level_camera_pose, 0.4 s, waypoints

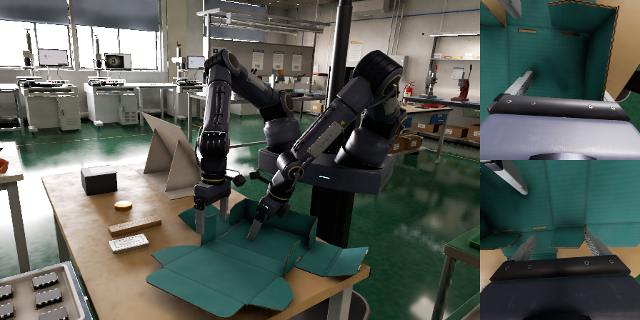R -61 433 865, -1 100 -1, -52 -1 -86, 98. L 82 474 917, -30 94 17, 53 2 85, 107. Base. Camera 1290, 1 28 96, 100 -4 0
R485608466499600499448499414098 L521619479470594517553502585107 B500500500

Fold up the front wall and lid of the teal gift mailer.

R489603473500600500448500415096 L520621479471594518553500585102 B500500501
